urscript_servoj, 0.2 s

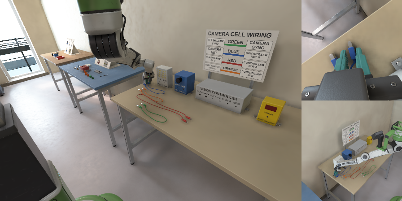R joints -46 62 38 15 -17 -51 -38, 893 468 18, 19 42 -89, 91 -41 0, 21. Torso joints 557. Base. Camera 47 -557 595, 55 66 -51, 73 -68 -8
servoj([-0.8009, 1.0754, 0.6578, 0.2629, -0.3004, -0.8885, -0.6572])
rq_move(199)
set_torso([0.557])
set_base([0.000, 0.000, 0.0000])

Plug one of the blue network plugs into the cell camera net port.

servoj([-0.7887, 1.0862, 0.6406, 0.2279, -0.2939, -0.8673, -0.6501])
rq_move(255)
set_base([0.000, 0.000, 0.0001])
